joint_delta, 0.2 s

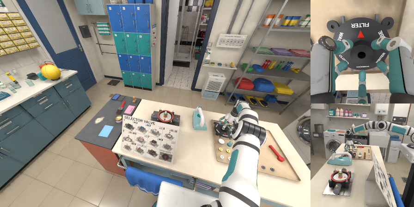R joints 20 72 40 0 68 -53, 753 -250 75, -1 1 -100, 84 55 0, 70, tips 0 -43 147, 40 -13 146, 25 34 146, -25 35 146, -40 -14 146. Torso joints 767. Base. Head 15 41. Camera 25 207 861, 72 20 -66, 26 -97 0

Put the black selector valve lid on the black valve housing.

R499518488500494501501t500500500i500500500m500500500r500500500l500500500
